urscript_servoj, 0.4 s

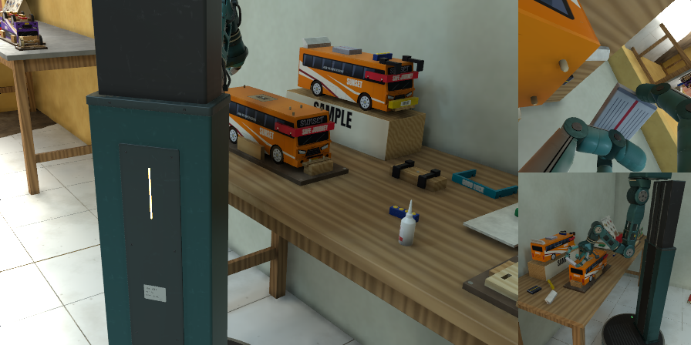R joints -8 2 133 -14 -113 -49, 478 73 190, 70 37 -62, 23 70 68, 66, tips 0 29 107, 41 24 153, -41 24 153. Torso joints 725. Base. Camera -1018 -415 481, 91 23 -36, 25 -97 3
servoj([-0.1480, 0.0341, 2.3234, -0.2448, -1.9694, -0.8601])
rq_move(141)
set_thumb([0.000, 0.029, 0.107])
set_index([0.041, 0.024, 0.153])
set_middle([-0.041, 0.024, 0.153])
set_torso([0.725])
set_base([0.000, 0.000, 0.0000])

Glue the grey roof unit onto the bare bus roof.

servoj([-0.0284, 0.0804, 2.4048, -0.3395, -1.9701, -1.5855])
rq_move(167)
set_thumb([0.000, 0.029, 0.106])
set_index([0.032, 0.019, 0.152])
set_middle([-0.032, 0.019, 0.152])
set_base([0.000, 0.000, -0.0004])
